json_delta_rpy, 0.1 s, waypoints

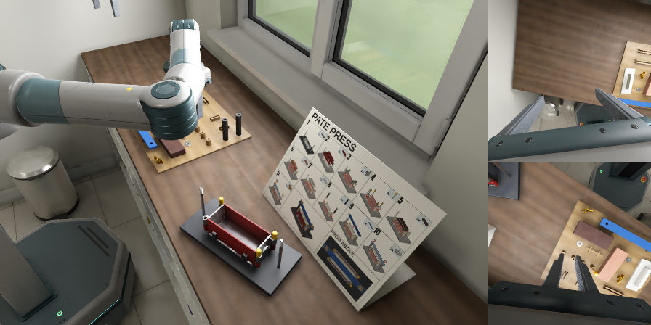R 537 -389 150, 1 -1 -100, -2 100 -1, 29. L 676 257 292, 0 0 -100, 0 -100 0, 128. Base. Camera -72 -1119 795, 56 48 -68, 65 -76 0

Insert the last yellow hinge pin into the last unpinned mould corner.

{"right": {"position": {"x": 54.6, "y": 85.9, "z": -4.3}, "rotation": {"roll": 0.6, "pitch": -0.9, "yaw": 0.1}}, "left": {"position": {"x": -0.1, "y": 0.7, "z": -0.1}, "rotation": {"roll": -0.1, "pitch": -0.1, "yaw": 0.0}}, "base": {"forward": 0.0, "left": 0.2, "turn_left": 0.0}}
